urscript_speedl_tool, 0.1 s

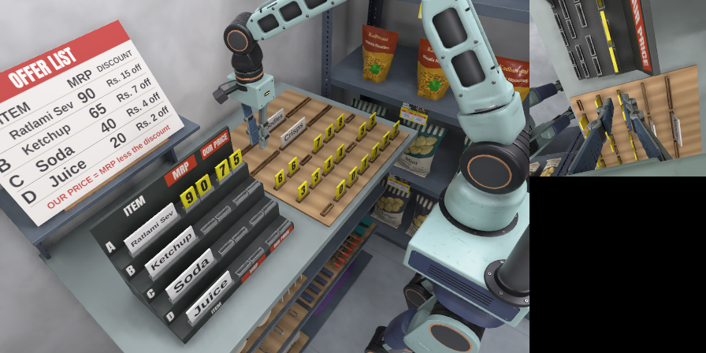R -76 618 762, 0 100 0, -76 0 65, 20. Base. Camera 847, -7 70 71, 100 10 0

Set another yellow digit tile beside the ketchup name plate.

speedl(in_tool([-0.104, -0.012, 0.217, -0.01, 0.02, 0.03]), a=5)
rq_move(218)
set_base([0.000, 0.000, 0.00])
